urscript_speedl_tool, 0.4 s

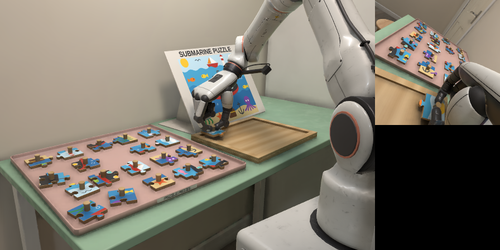R 73 344 1032, -6 100 -5, -87 -7 -50, 1, tips 24 48 154, 26 77 157, 9 64 89, -14 60 80, -31 59 72. Base. Camera 374, 0 30 95, 100 1 0

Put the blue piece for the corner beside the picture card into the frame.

speedl(in_tool([0.001, -0.002, 0.020, 0.00, 0.00, 0.00]), a=5)
rq_move(255)
set_thumb([0.000, 0.000, 0.000])
set_index([0.000, 0.000, 0.000])
set_middle([0.000, 0.000, 0.000])
set_ring([0.000, 0.000, 0.000])
set_little([0.000, 0.000, 0.000])
set_base([0.000, 0.000, 0.000])
